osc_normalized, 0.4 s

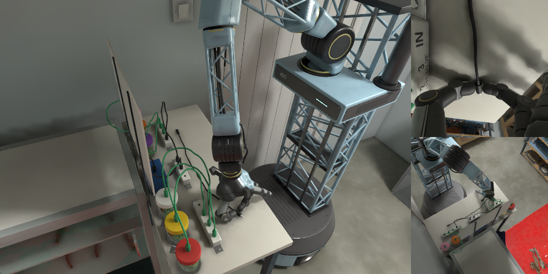R 554 245 857, -9 18 -98, -98 -22 5, 12, tips 0 -20 158, 30 124 157, 0 15 160, -30 124 157. Camera 910 665 1678, -36 -65 -67, -88 47 1

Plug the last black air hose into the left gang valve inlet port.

[0.000, 0.000, 0.000, 0.000, 0.000, 0.000, 1.00, 0.000, 0.020, -0.012, 0.000, 0.000, 0.000, 0.000, -0.031, -0.016, 0.000, -0.007, 0.008]
